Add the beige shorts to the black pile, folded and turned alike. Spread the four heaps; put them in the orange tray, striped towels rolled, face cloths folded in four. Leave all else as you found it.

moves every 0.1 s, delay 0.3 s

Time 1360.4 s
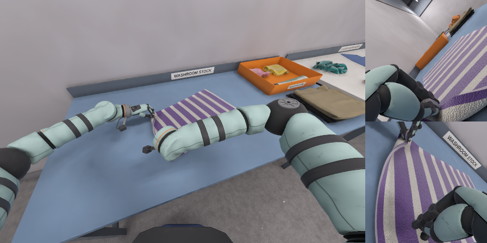C548 R491615318500600502510498599000t512546600i520540605m504535600e561556301 L460615361543586526426550455000t514465605i519458605m503460606e390574277 E500536

Rt499492503i501511501m500513503
Ri499511500m500519507
Rt499495501i497506499m500520506
Ri497503499m500520504
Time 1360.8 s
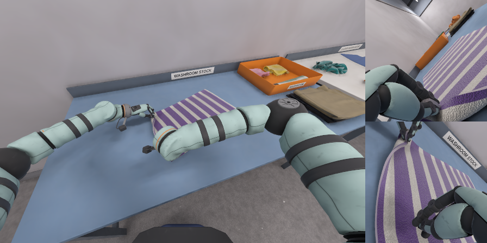C548 R491615318500600502510498599000t513546602i522546606m503542602e561556301 L460615361543586526426550455000t514465605i519458605m503460606e391574277 E500536

Rm500517501
Rt501500500m500517500
Ri499500500m500517498
Rt501501500m501515497
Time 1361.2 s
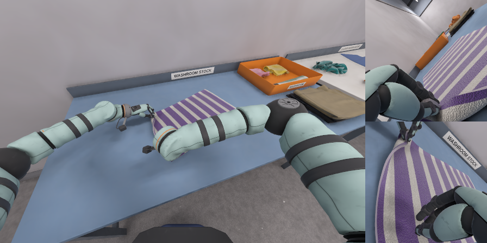C548 R491615318500600502510498599008t512539604i520555605m503563608e561556301 L460615361543586526426550455000t514465605i519458605m503460606e391574277 E500536

Rm501512497
hold
hold
Rt500486501i500507500m500474500
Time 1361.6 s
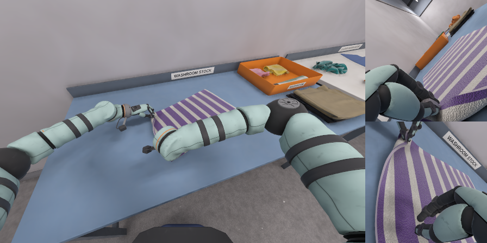C548 R491615318500600502510498599018t512539604i518555605m503583607e561556301 L460615361543586526426550455000t514465605i519458605m503460606e391574277 E500536

Rt500473501i500512500m500478500
Rt500469501i500517501m500487500
Rt500474500i500515500m500503499
hold
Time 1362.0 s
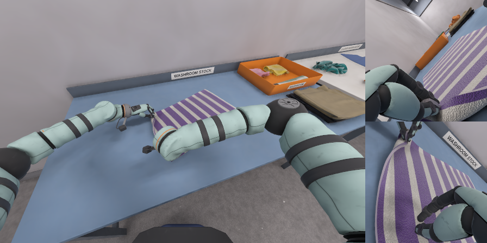C548 R491615318500600502510498599020t513538604i518556605m504586606e561556301 L460615361543586526426550455000t514465605i519458605m503460606e391574277 E500536

hold
hold
hold
hold
